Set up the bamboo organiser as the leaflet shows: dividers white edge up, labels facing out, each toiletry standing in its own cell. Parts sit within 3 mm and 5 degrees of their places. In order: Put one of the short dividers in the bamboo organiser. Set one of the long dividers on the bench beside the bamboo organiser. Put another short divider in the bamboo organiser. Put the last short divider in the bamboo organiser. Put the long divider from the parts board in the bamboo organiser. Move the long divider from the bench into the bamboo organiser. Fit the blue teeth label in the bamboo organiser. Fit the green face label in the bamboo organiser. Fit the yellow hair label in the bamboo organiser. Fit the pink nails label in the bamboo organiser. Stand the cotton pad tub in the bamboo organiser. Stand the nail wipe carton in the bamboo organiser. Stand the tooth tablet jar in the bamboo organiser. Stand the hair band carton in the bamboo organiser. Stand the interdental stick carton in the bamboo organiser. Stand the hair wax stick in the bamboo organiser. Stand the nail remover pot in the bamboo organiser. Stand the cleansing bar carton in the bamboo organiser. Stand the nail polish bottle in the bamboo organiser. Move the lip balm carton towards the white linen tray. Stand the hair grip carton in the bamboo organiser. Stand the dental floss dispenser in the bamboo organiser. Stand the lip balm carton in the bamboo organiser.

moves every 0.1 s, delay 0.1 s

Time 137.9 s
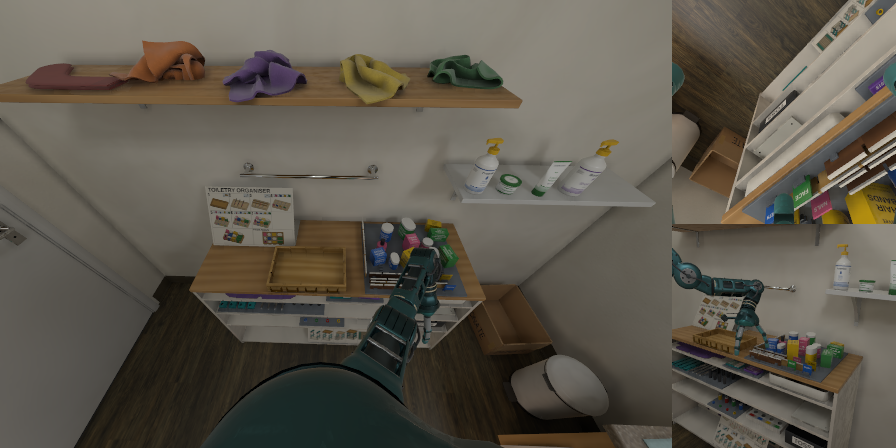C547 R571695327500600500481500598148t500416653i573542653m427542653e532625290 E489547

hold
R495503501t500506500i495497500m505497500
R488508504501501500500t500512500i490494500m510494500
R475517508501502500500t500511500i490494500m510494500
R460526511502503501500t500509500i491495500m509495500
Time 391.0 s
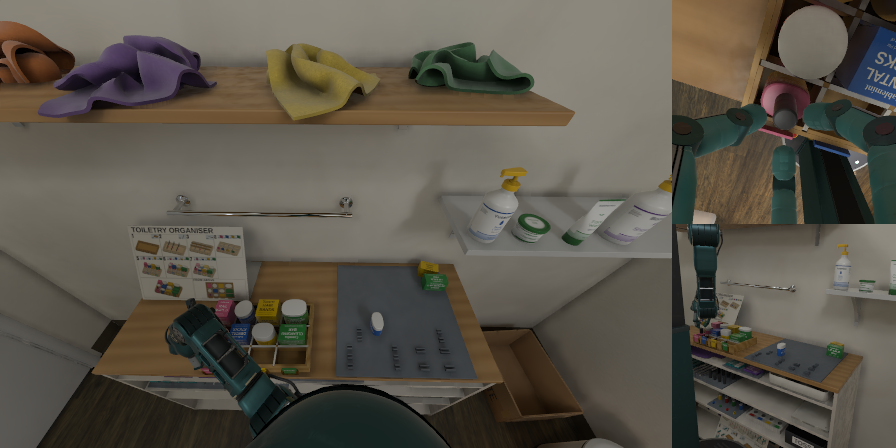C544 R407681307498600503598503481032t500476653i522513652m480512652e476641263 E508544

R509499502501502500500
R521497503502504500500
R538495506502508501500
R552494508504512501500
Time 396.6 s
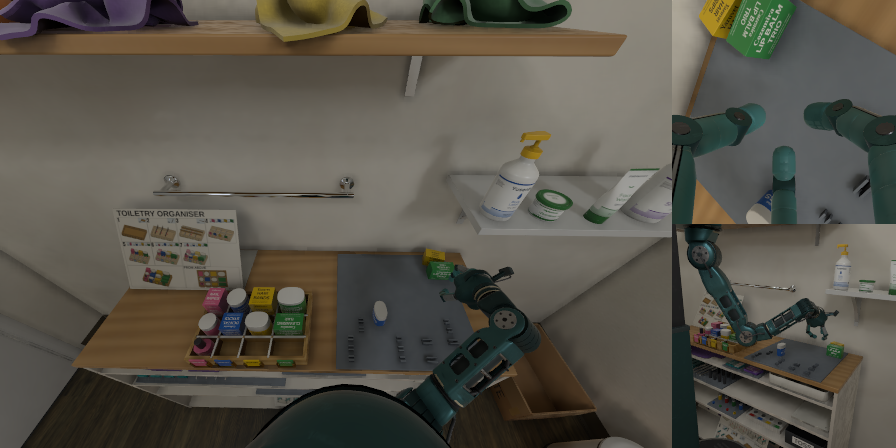C544 R591649340502585553496553415035t500474653i523513652m478513652e538639262 E508544

R513509545t500483500i515508500m485509500
R515510551t500482500i516509500m484509500
R515509551t500482500i516509500m484509500
R513509547t500482500i516510500m483510500
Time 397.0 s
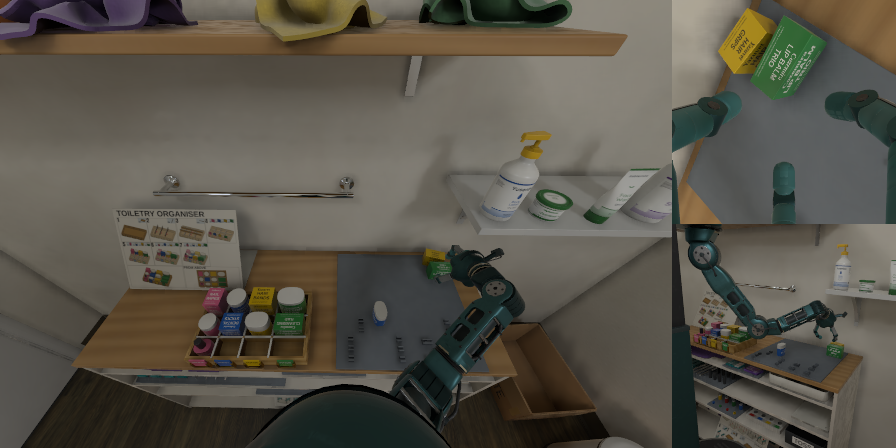C544 R596652356502585553496553415068t500457653i536521653m464521652e544633272 E508544

R512508542t500483500i516509500m484509500
R510507535
R508508528
R505511516
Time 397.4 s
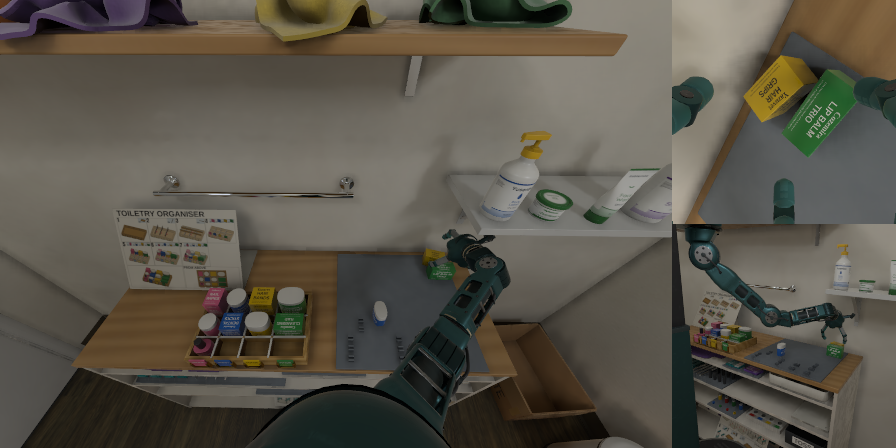C544 R601657376502585553496553415112t500435653i556532653m445532653e551621284 E508544

R502512506
R500508501
hold
hold
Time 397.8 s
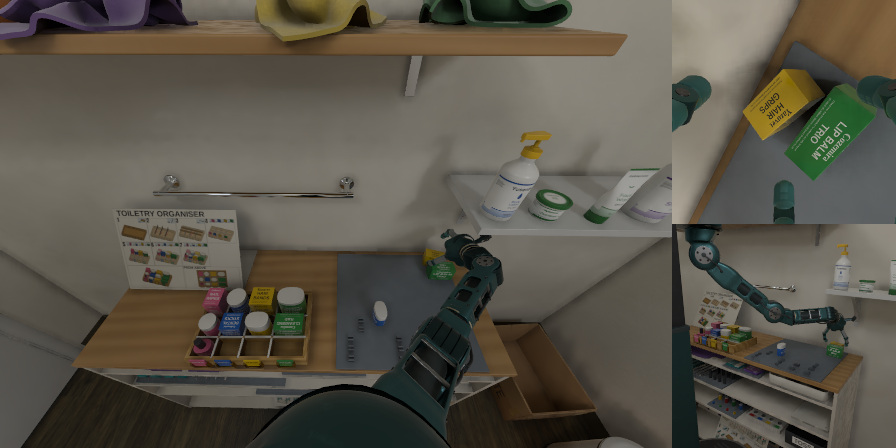C544 R602660379502585553496553415114t500434653i557533653m444533653e553617287 E508544

hold
R500508500
R500516500
R501519500
R501517500
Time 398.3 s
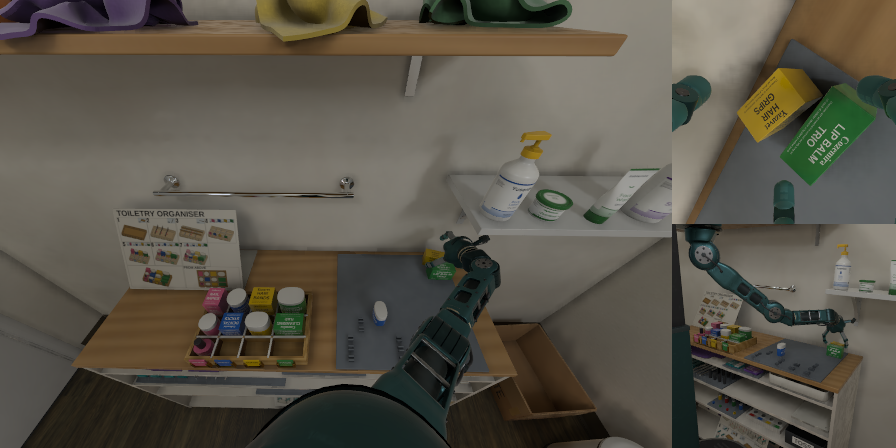C544 R602663379502585553496553415114t500434653i557533653m444533653e553617288 E508544

R500511499
hold
hold
hold
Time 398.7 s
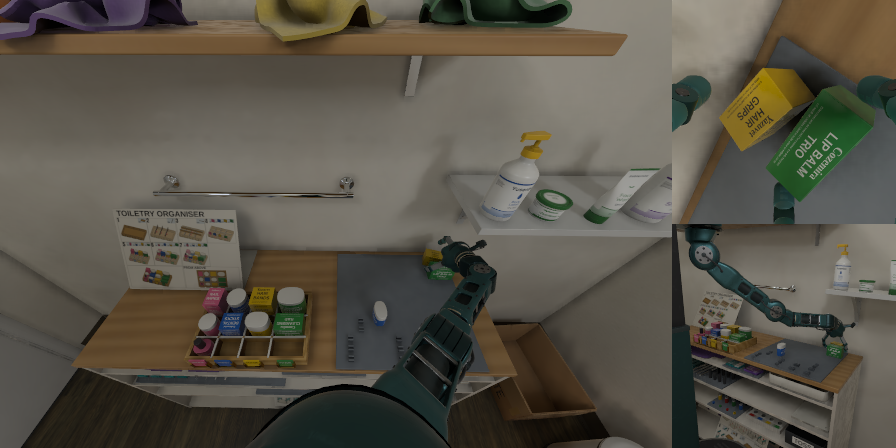C544 R602669379503585553496553415114t500434653i557533653m444533653e554615288 E508544

Rt500502500i492495500m510494500
Ri488493500m513493500
Ri488493500
Ri492495500m507496500
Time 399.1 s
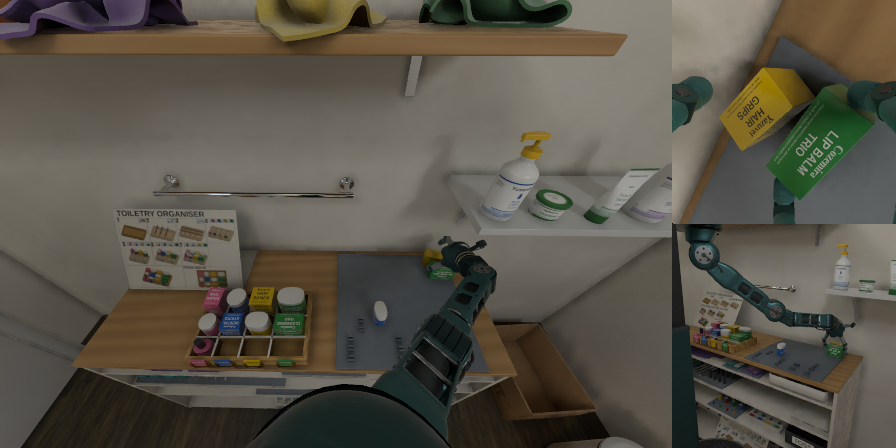C544 R602669379503585553496553415102t500436653i550529653m451528653e554615288 E508544

Ri488493499m511494499
Ri485491499m515491499
Ri484491499m516491499
hold
hold
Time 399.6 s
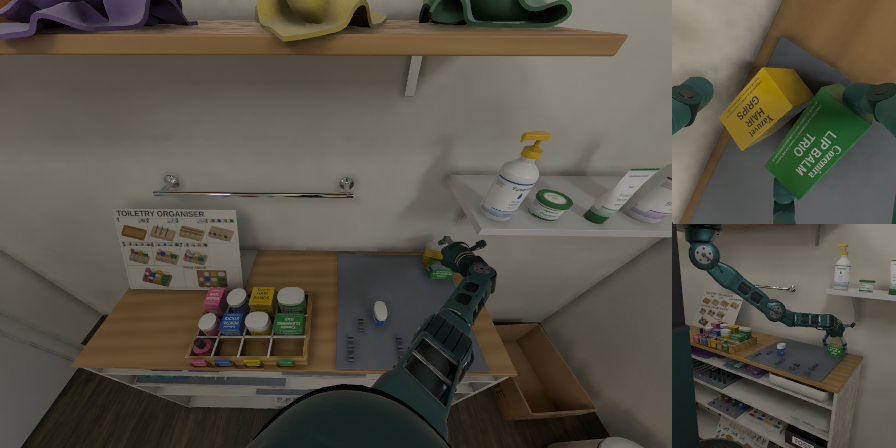C544 R602669379503585553496553415100t500436653i548528653m452527653e554615288 E508544

R500496500
R500492500
R500484500
R500477499
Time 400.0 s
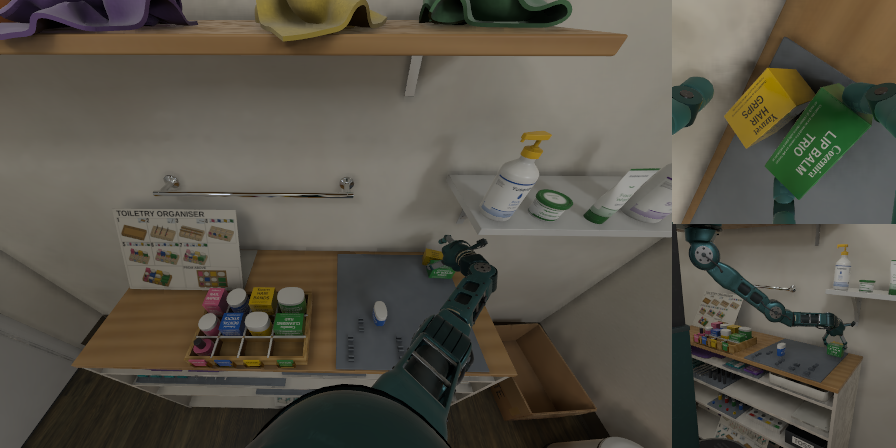C544 R602667379503585553496553415100t500436653i548528653m452527653e553616288 E508544

R498474493
R496477485
R493487473
R490498462
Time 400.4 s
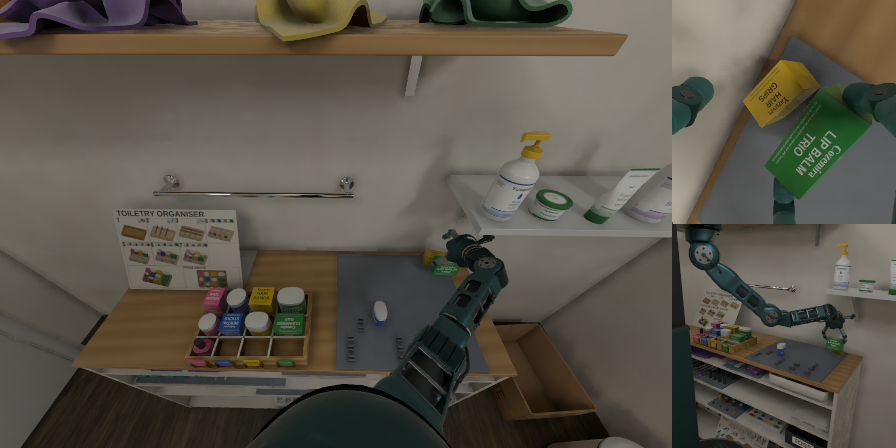C544 R601656374503585553496553415099t500436653i548528653m452527653e551621284 E508544

R487504454
R486506449
R486508449
R487511455
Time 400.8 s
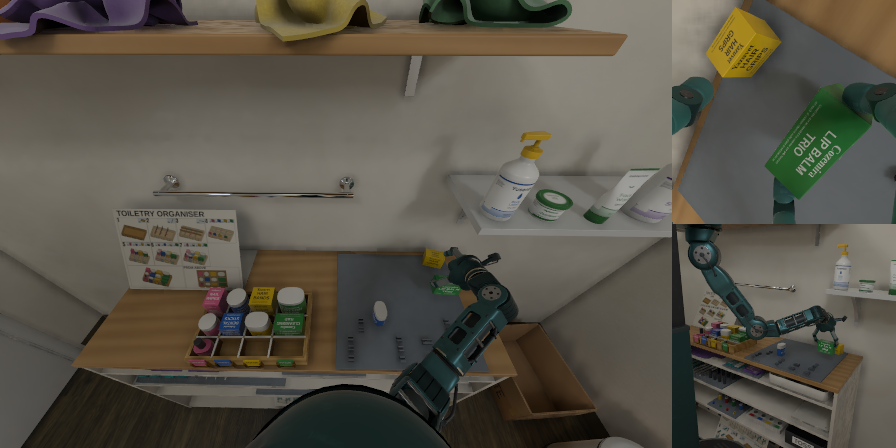C544 R595658353503585553496553415099t500436653i548528653m453527653e543634271 E508544

R492514472
R497514489
R500510498
R501504500
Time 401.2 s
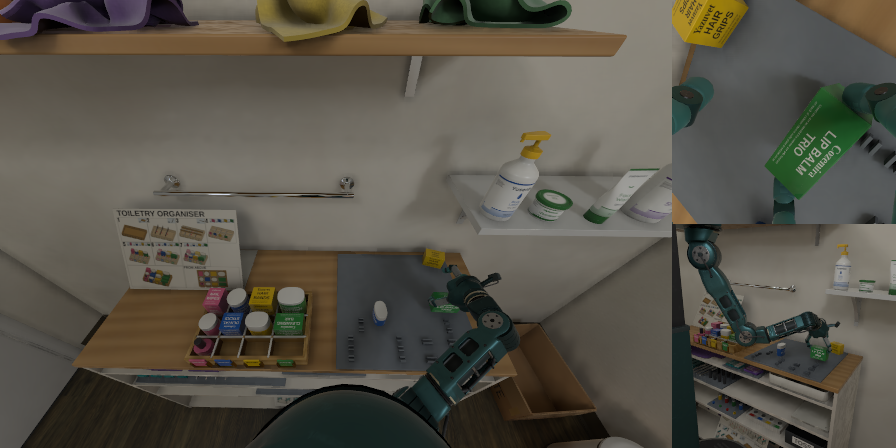C544 R592663343503585553496553415099t500436653i548528653m453527653e537640262 E508544

hold
hold
hold
hold
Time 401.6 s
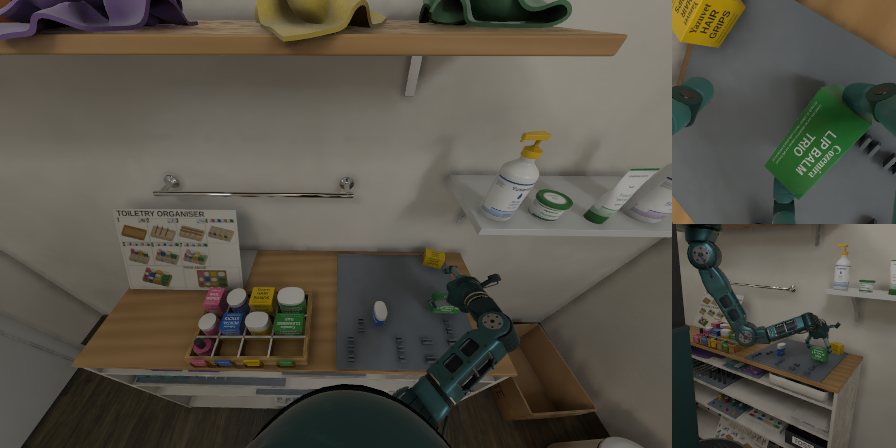C544 R593664343503585553496553415099t500436653i548528653m453527653e537640262 E508544

R499504499499500500500
R499508498
R499510498
R500509499
R500507500
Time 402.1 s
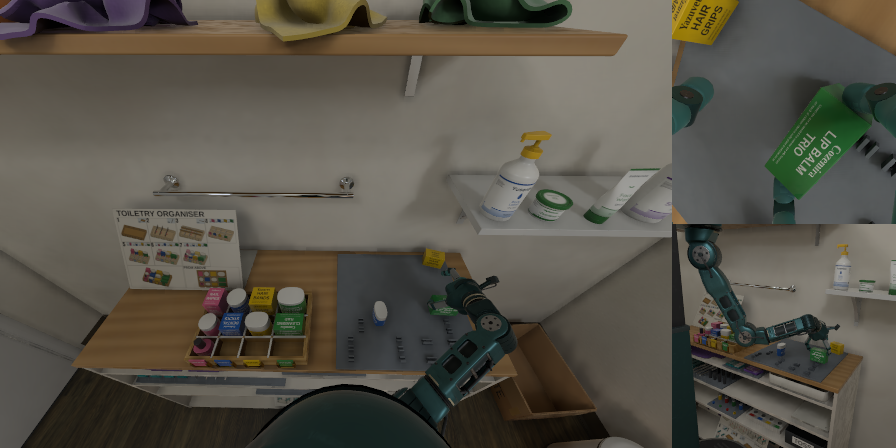C544 R592667343503585552496552415099t500436653i548528653m453527653e536640261 E508544

R500504500
hold
hold
hold
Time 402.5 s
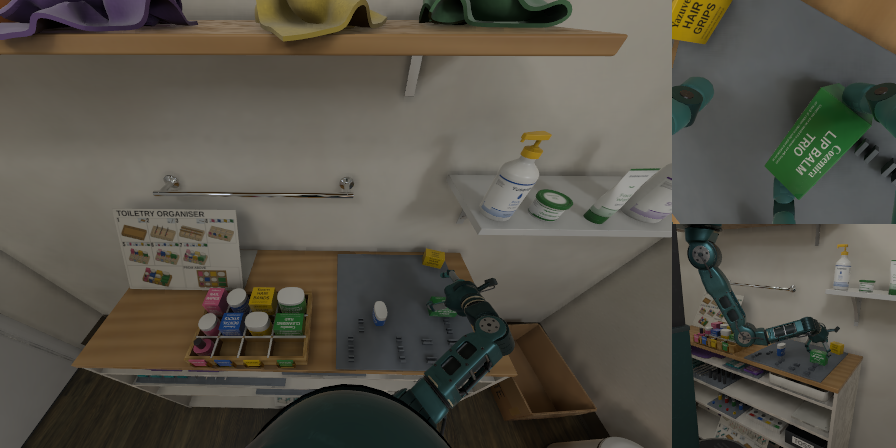C544 R592669343503585552496552415099t500436653i548528653m453527653e536640261 E508544

Rt500499500i498499500m502499500
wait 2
R500500500
hold
Ri498498500m502498500
Ri503502500m497502500
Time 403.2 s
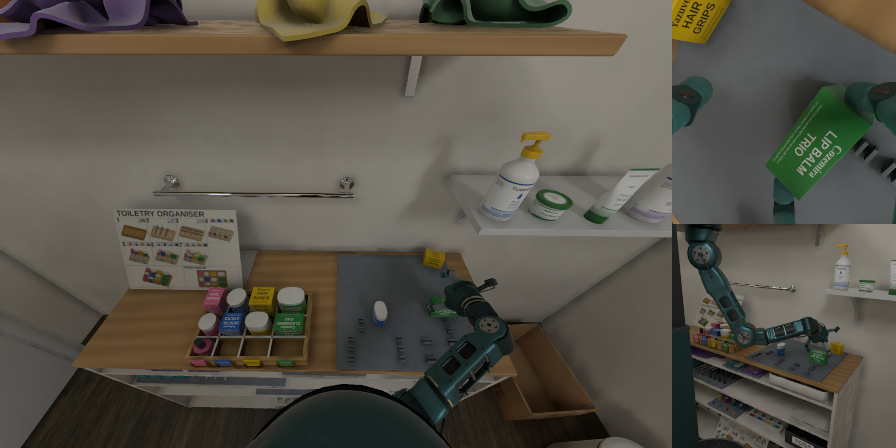C544 R592669343503585552496552415102t500435653i549528653m451528653e536640261 E508544

hold
Ri503502500m497502500
Ri503502500m497502500
Ri503502500m497502500
Ri503502500
Ri503502500
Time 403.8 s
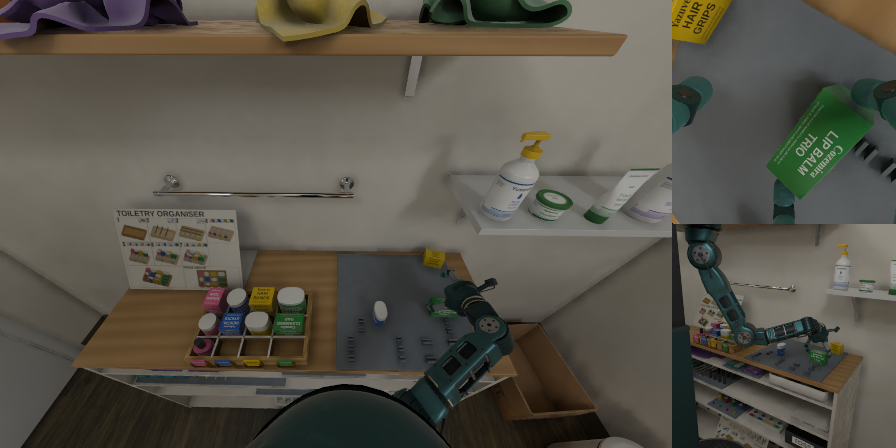C544 R592669343503585552496552415109t500435653i554531653m446531653e536640261 E508544

Rt500501500
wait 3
R500489500
R500479500
R500484500
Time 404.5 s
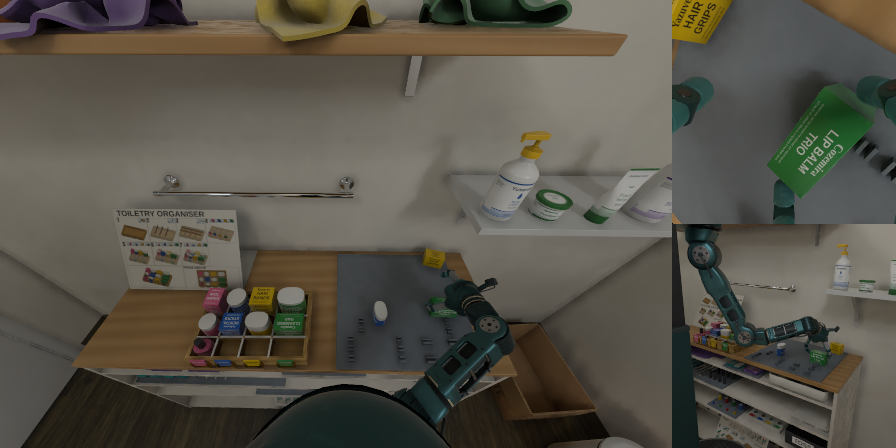C544 R592668342502585552496552415111t500436653i556533653m446531653e536640261 E508544

hold
R500499500
hold
hold
hold
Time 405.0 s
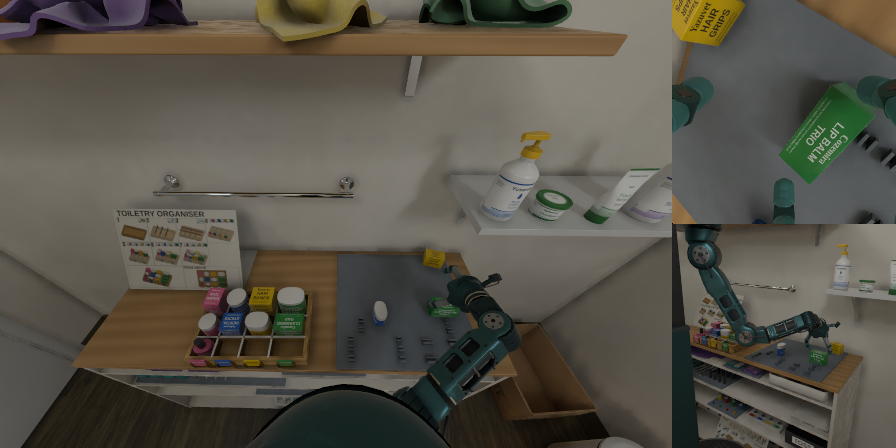C544 R592663342503585552496552415111t500436653i556533653m446531653e537640262 E508544

R497496502500494495500t500505500i497498500m503498500
R494492505501487489500
R490488509501477481500m504498500
R487486511500469474500t500502500i497498500m503498500
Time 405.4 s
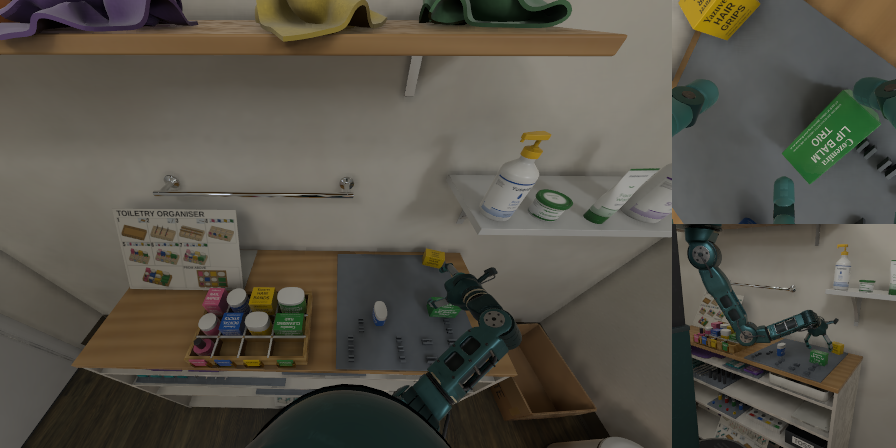C544 R591661344504585553508553415106t500440653i554531653m448530653e537640262 E508544

R487487513500464469500i497498500
R488490514499463467500t500501500i497498500
R489496514498463467500t500498500i499500500
R490501514496463467500t500507499i489494499m512493499
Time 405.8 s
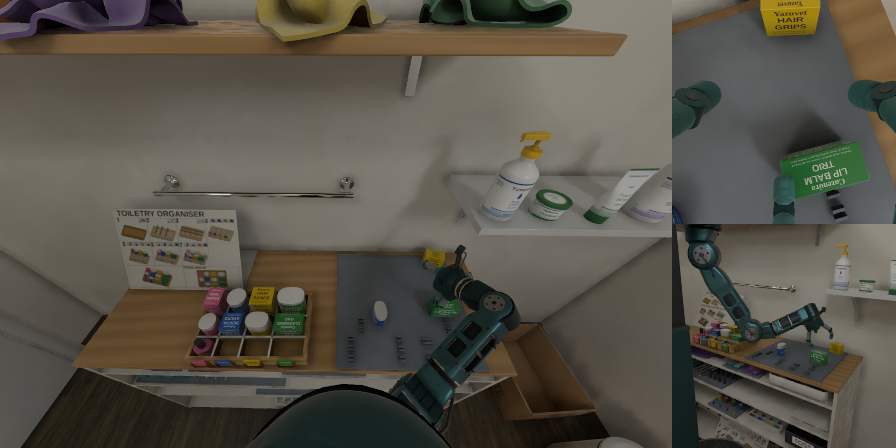C544 R585655350515580558575529440100t500442653i551529653m450529653e540637267 E508544

R491505513495464466500t500501500i499499500m501500500
R492508513494464465500t500507500i492495500m508495500
R493510514492465465500t500498500i503502500m494503500
R495511514491465465500
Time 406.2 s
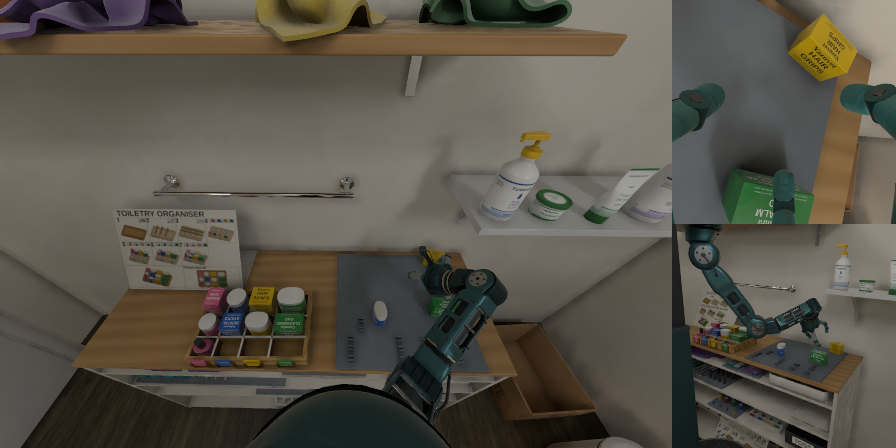C544 R582658356523575562597479490088t500446653i545526653m456525653e541633274 E508544

R497511514490465466500
R498511513488465466500
R500509514486465467500
R502507514484465468500
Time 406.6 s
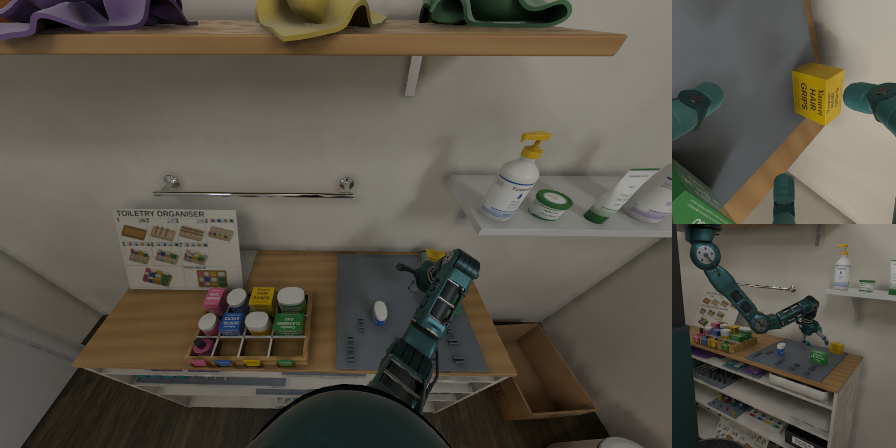C544 R581663361527572564572440537096t500443652i548528653m451528652e538631282 E508544

R505504514483464469500
R507502514483464470500
R509500515483463471500
R510499514482462473500
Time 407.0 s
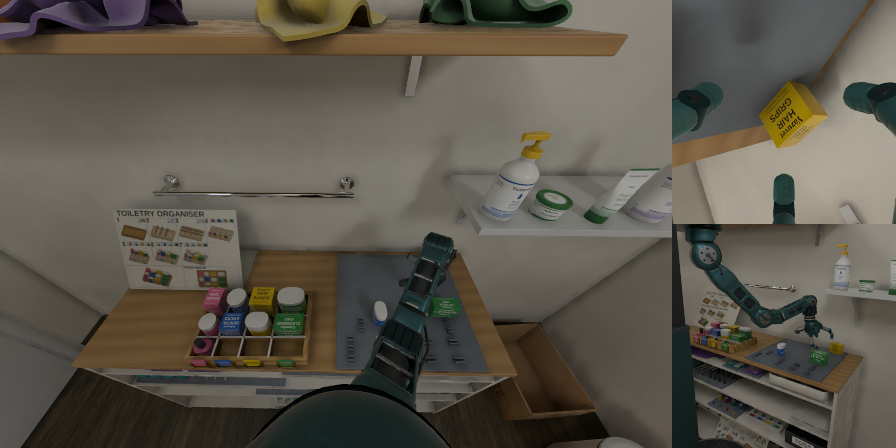C544 R583665367527575561508435576096t500443652i549528653m451528652e535626290 E508544

R512498514481461474500
R513498514482460475500
R513497514483459477500
R514497514483459478500
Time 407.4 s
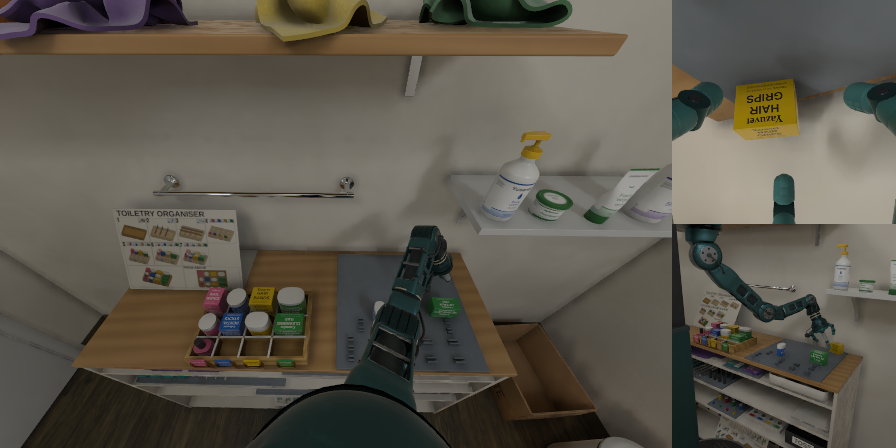C544 R588665374521582553434472570097t500443652i549528653m451528652e534621297 E508544

R515497514484458479500
R515497514485456481500
R516498513487457483500
R515501512488461485500
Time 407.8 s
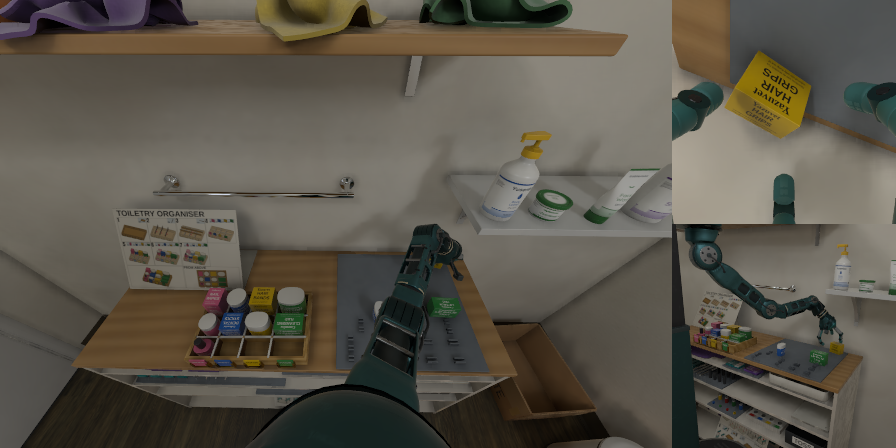C544 R594664379515589543402509516097t500443652i549528653m451528652e536617299 E508544

R511507508493474491500
R505511504498488496500
R501508502501496499500
R500503501501499500500
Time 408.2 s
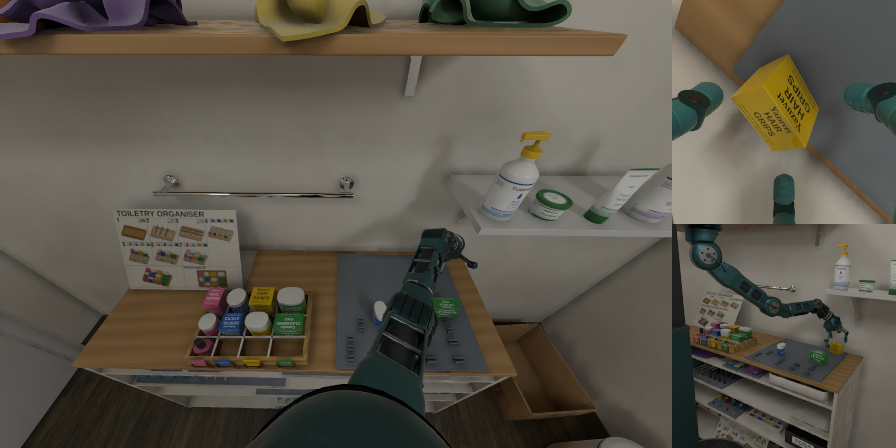C544 R597667382512592538404520482097t500443652i549528653m451528652e540614300 E508544

hold
hold
R501508500
R501516500
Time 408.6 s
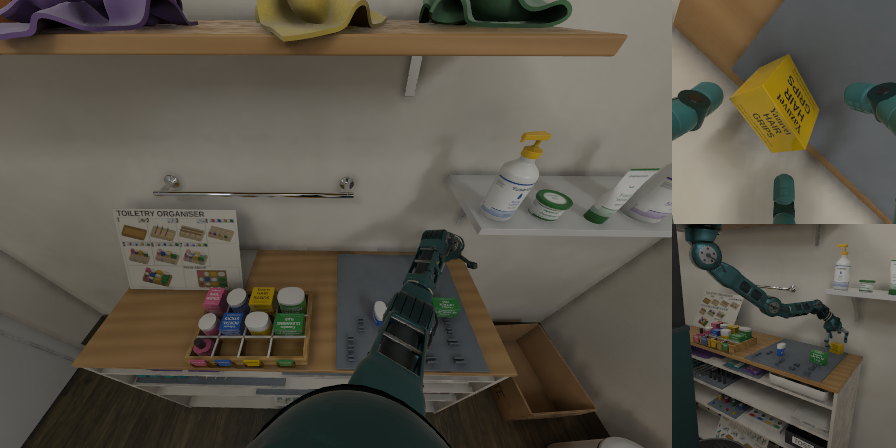C544 R598667382512592539404520482097t500443652i549528653m451528652e540614300 E508544

R500518500
R499517500
R499511499
R500503500
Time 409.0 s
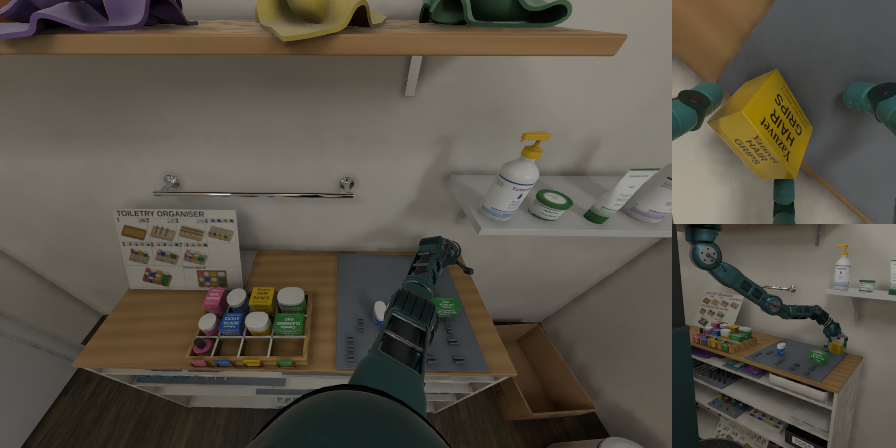C544 R598675382512592539404520482097t500443652i549528653m451528652e541612301 E508544

hold
hold
Rt500509500i498499500m509495500
Rm511494500
Rt500507500
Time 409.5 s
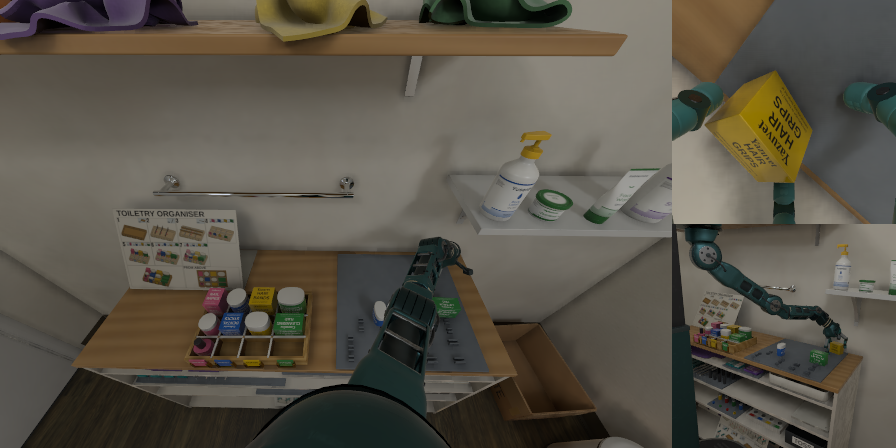C544 R598676382512591539404520482096t500443652i549528653m451528652e541612301 E508544

hold
Rt500502500m506497500
Rt500504500m508495499
Rt500506500m510494499
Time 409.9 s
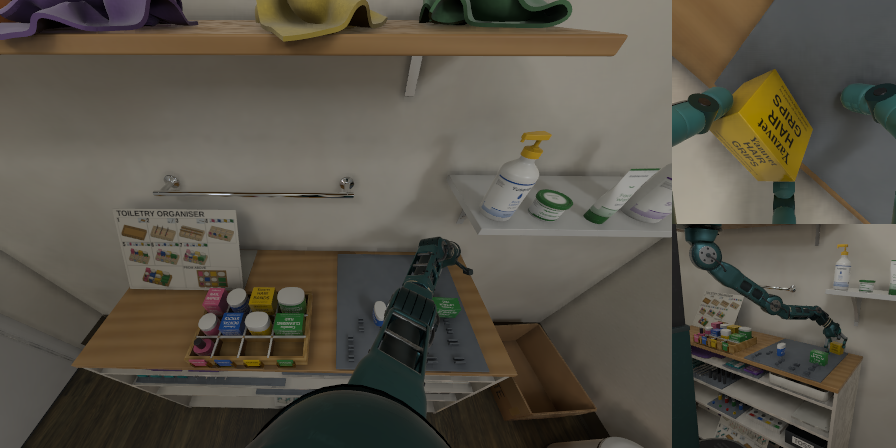C544 R598676382512591539404520482084t500450652i547527653m459523653e541612301 E508544

Rt500507500m510494499
Rt500508499m511494498
Rt500509499
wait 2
R500497499
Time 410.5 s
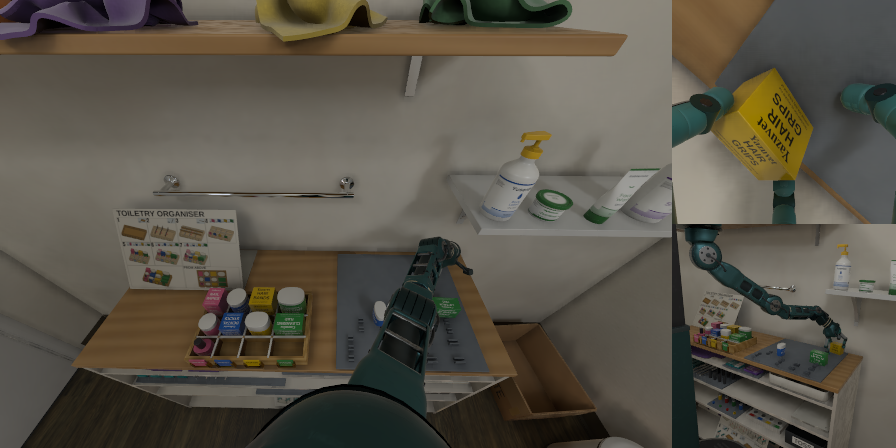C544 R598675382512591539404520482082t500451653i547527653m461522653e541612301 E508544

R500492499
R499485499
R495481498
R486483493500498499500
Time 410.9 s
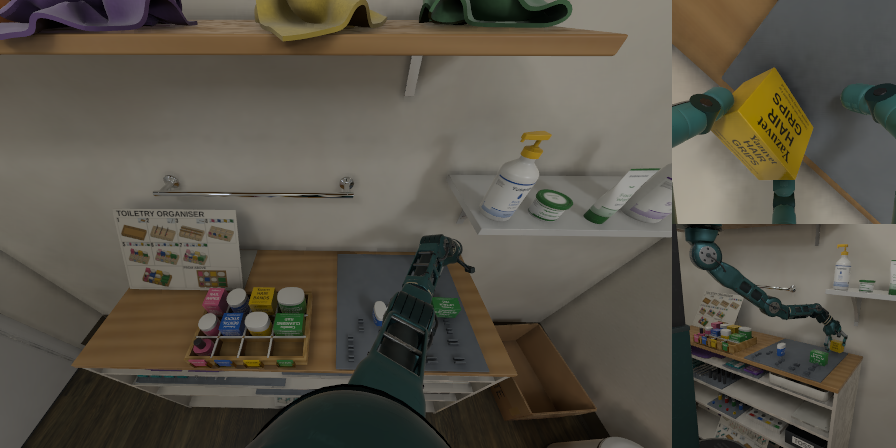C544 R597671382512591539404520482082t500451653i547527653m461522653e540614300 E508544

R477489488500497499500
R469494484500496499500
R463496481499496498500
R458498477499496498500
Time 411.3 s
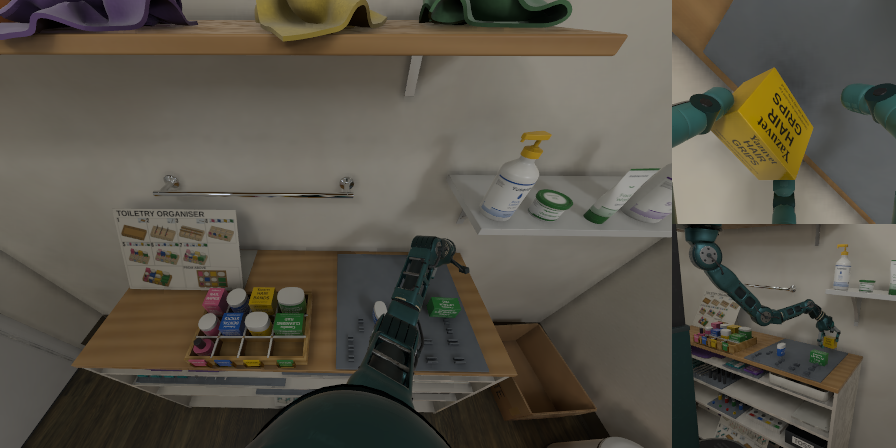C544 R587666376512591539405522478082t500451653i547527653m461522653e533625293 E508544

R453498476499495498500
R452498475499495498500
R454499475499495498500
R465500481499496499500
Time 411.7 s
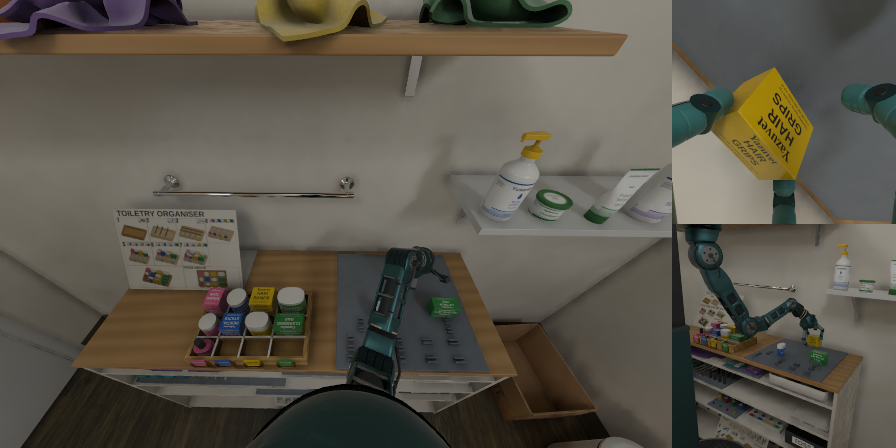C544 R567665365513591539408525471082t500451653i547527653m461522653e521637281 E508544

R478500489499497500500
R490500496
hold
hold
